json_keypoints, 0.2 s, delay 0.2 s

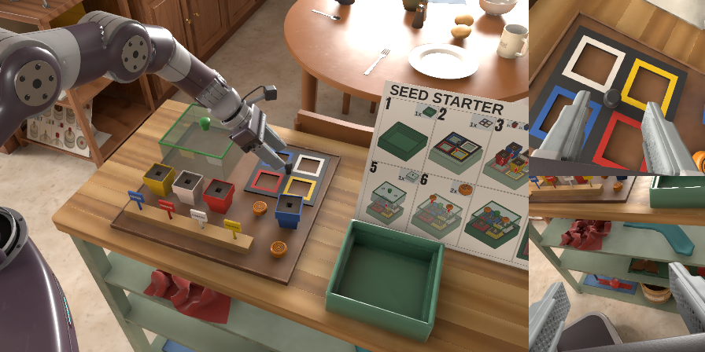R 290 -216 1024, 33 80 -50, 92 -40 -4, 94. L 585 415 915, 55 -29 -79, -47 -89 0, 50. Base. Camera 284 -286 1609, 25 66 -71, 92 -39 -4
{"right": {"points": [250.3, -312.3, 1084.5, 237.5, -193.6, 1026.2, 341.9, -239.1, 1022.0]}, "left": {"points": [519.3, 449.7, 1009.7, 568.5, 383.8, 915.6, 601.2, 445.9, 915.3]}, "base": [0.0, 0.0, 0.000]}

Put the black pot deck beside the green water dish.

{"right": {"points": [250.1, -312.2, 1084.4, 237.4, -193.5, 1026.1, 341.8, -238.9, 1022.1]}, "left": {"points": [538.2, 443.5, 974.0, 588.3, 378.0, 880.1, 620.7, 440.2, 880.2]}, "base": [0.1, 0.0, 0.000]}
